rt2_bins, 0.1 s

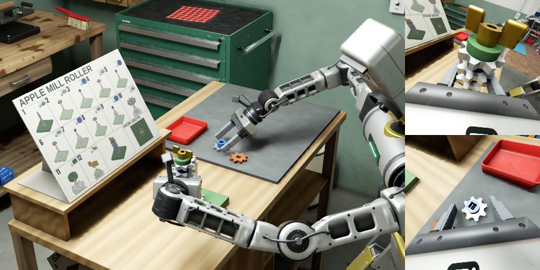R 500 -415 40, 74 20 -64, 26 -97 0, 76. L 592 50 194, -10 -95 -31, -99 11 0, 57. Base. Camera 488 1280 1008, 4 -87 -49, -100 -4 -1

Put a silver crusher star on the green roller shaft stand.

0 128 128 125 128 128 128 80 128 128 128 128 128 128 157 128 128 128
